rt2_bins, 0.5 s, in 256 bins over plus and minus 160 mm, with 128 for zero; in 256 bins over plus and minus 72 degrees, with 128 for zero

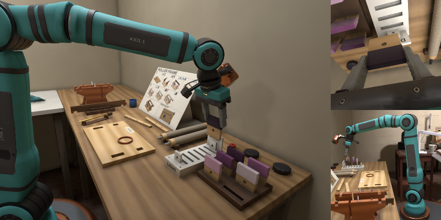R 710 -128 157, 28 8 -96, -27 96 0, 61. Camera 371 -659 386, 28 91 -31, 96 -29 2

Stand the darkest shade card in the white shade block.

0 130 138 91 128 128 128 134
